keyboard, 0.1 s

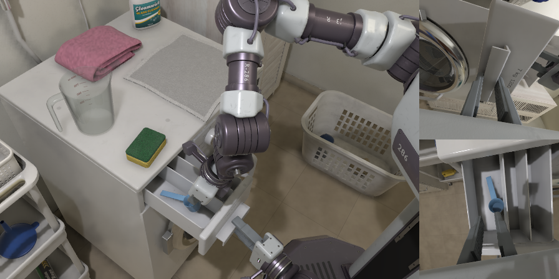R 4 769 455, -31 94 13, 46 3 89, 23. L 104 846 432, -67 0 74, 0 -100 0, 24. Camera 860, 4 77 64, 100 -5 0

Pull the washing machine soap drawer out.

R> a3 f5 w1 i1 l3 L> x23
